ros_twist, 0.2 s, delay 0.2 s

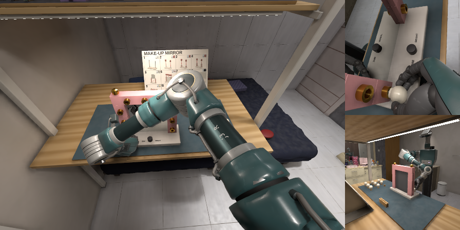R 562 62 67, 80 16 -57, -19 -85 -50, 26, tips 15 24 124, 24 65 126, 6 66 125, -10 43 56, -22 42 51. Base. Head -17 45. Camera 131 -25 594, 68 -21 -71, -29 -96 0

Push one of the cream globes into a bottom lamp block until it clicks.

twist: {linear: {x: 0.009, y: -0.004, z: 0.004}, angular: {x: 0.00, y: 0.00, z: 0.00}}
gripper: {position: 0.012}
thumb: {thumb_x: 0.000, thumb_y: 0.000, thumb_z: 0.000}
index: {index_x: 0.000, index_y: 0.000, index_z: 0.000}
middle: {middle_x: 0.000, middle_y: 0.000, middle_z: 0.000}
ring: {ring_x: 0.000, ring_y: 0.000, ring_z: 0.000}
little: {little_x: 0.000, little_y: 0.000, little_z: 0.000}
cmd_vel: {linear: {x: 0.000, y: 0.000}, angular: {z: 0.00}}
head: {pan: 0.00, tilt: 0.00}
